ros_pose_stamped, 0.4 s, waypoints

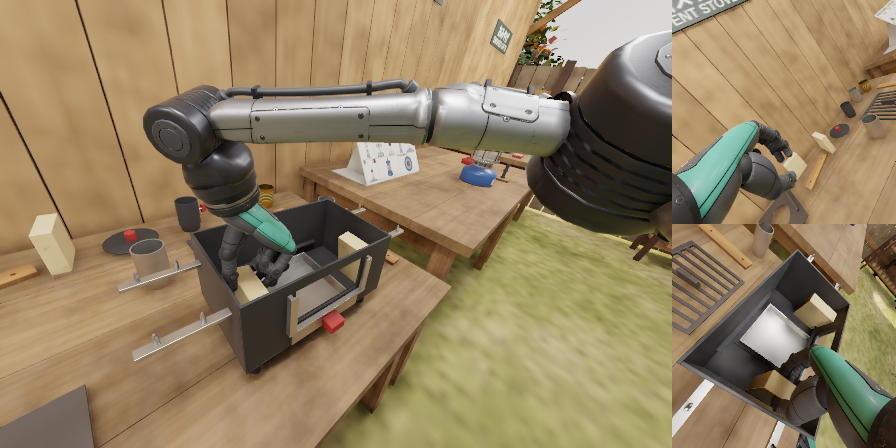R 568 -5 153, -16 27 -95, 41 -86 -31, 24, tips 16 28 124, 23 67 125, 5 67 125, -10 43 56, -22 42 50. L 480 434 322, 48 -1 -88, -88 0 -48, 20, tips 15 -30 124, 24 -64 125, 6 -65 125, -10 -41 66, -21 -39 60. Base. Head -17 6. Camera 285 -27 417, 82 -30 -49, -27 -95 13
right_pose: {position: {x: 0.5678, y: -0.0048, z: 0.1532}, orientation: {x: -0.962, y: -0.221, z: 0.050, w: 0.151}}
right_gripper: {position: 0.0242}
right_thumb: {thumb_x: 0.0160, thumb_y: 0.0279, thumb_z: 0.1242}
right_index: {index_x: 0.0231, index_y: 0.0673, index_z: 0.1249}
right_middle: {middle_x: 0.0049, middle_y: 0.0669, middle_z: 0.1250}
right_ring: {ring_x: -0.0105, ring_y: 0.0431, ring_z: 0.0561}
right_little: {little_x: -0.0220, little_y: 0.0419, little_z: 0.0505}
left_pose: {position: {x: 0.4801, y: 0.4343, z: 0.3218}, orientation: {x: -0.684, y: 0.687, z: -0.177, w: 0.170}}
left_gripper: {position: 0.0196}
left_thumb: {thumb_x: 0.0151, thumb_y: -0.0295, thumb_z: 0.1242}
left_index: {index_x: 0.0240, index_y: -0.0638, index_z: 0.1250}
left_middle: {middle_x: 0.0059, middle_y: -0.0645, middle_z: 0.1250}
left_ring: {ring_x: -0.0099, ring_y: -0.0407, ring_z: 0.0665}
left_little: {little_x: -0.0211, little_y: -0.0389, little_z: 0.0598}
base: {forward: 0.0000, left: 0.0000, turn_left: 0.000}
head: {pan: -0.301, tilt: 0.099}

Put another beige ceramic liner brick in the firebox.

right_pose: {position: {x: 0.5647, y: -0.0045, z: 0.1379}, orientation: {x: -0.962, y: -0.220, z: 0.053, w: 0.152}}
right_gripper: {position: 0.0094}
right_thumb: {thumb_x: 0.0195, thumb_y: 0.0642, thumb_z: 0.1090}
right_index: {index_x: 0.0208, index_y: 0.0481, index_z: 0.1180}
right_middle: {middle_x: 0.0054, middle_y: 0.0472, middle_z: 0.1162}
right_ring: {ring_x: -0.0107, ring_y: 0.0433, ring_z: 0.0560}
right_little: {little_x: -0.0216, little_y: 0.0419, little_z: 0.0504}
left_pose: {position: {x: 0.4794, y: 0.4341, z: 0.3222}, orientation: {x: -0.684, y: 0.687, z: -0.178, w: 0.170}}
left_gripper: {position: 0.0199}
left_thumb: {thumb_x: 0.0152, thumb_y: -0.0295, thumb_z: 0.1241}
left_index: {index_x: 0.0241, index_y: -0.0640, index_z: 0.1247}
left_middle: {middle_x: 0.0059, middle_y: -0.0642, middle_z: 0.1250}
left_little: {little_x: -0.0209, little_y: -0.0388, little_z: 0.0598}
base: {forward: -0.0001, left: 0.0000, turn_left: 0.000}
